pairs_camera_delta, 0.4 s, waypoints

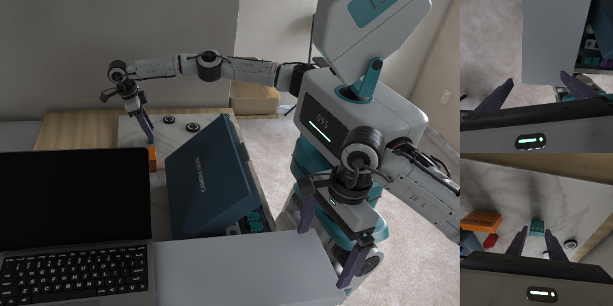R -295 -82 1426, 28 71 64, -19 -62 76, 47. L 184 199 764, -10 79 61, -40 -59 70, 128. Base. Camera 1749, 10 -79 -61

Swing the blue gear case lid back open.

R: position x=+23 y=-62 z=-65 rotation rx=-0.3 ry=-0.9 rz=+1.0 | base forward=+0 left=+0 turn_left=+0.0
